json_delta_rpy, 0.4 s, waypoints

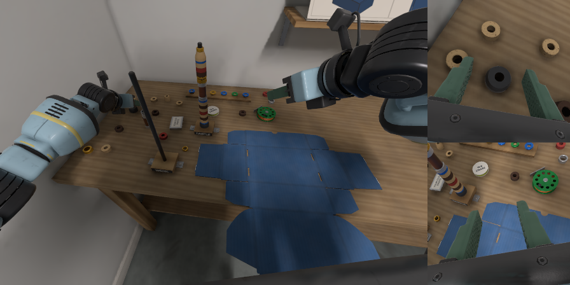R 536 -202 1041, 73 21 -65, 29 -96 1, 44. L 820 287 842, 76 -2 -64, -3 -100 0, 61. Base. Head -6 49. Camera 209 -8 1255, 66 -7 -75, -10 -99 0

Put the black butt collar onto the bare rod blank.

{"right": {"position": {"x": 0.1, "y": -0.1, "z": 0.0}}, "left": {"position": {"x": 4.4, "y": -4.8, "z": -22.4}, "rotation": {"roll": 0.2, "pitch": -0.1, "yaw": 0.1}, "grip": 0.44}, "head": {"pan": 0.0, "tilt": -0.1}}
